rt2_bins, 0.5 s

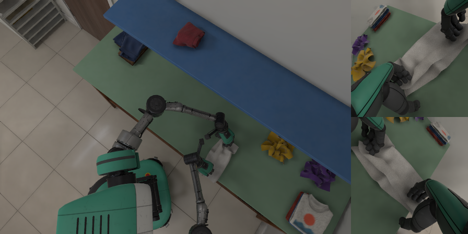R 474 128 20, -10 7 -99, 81 -57 -12, 51, tips 15 14 125, 20 80 125, 4 80 125, -12 80 122, -28 82 109. L 610 246 21, -7 10 -99, -54 83 12, 51, tips 15 -14 125, 20 -80 125, 4 -80 126, -13 -80 122, -27 -82 109. Base. Camera 312 106 1219, 5 27 -96, 98 -19 0

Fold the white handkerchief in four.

0 124 133 128 128 128 128 120 128 128 128 129 128 128 128 128 128 128 128 128 128 128 128 124 133 128 128 128 128 121 128 128 128 128 128 128 128 128 128 128 128 128 128 128 128 128 128 128
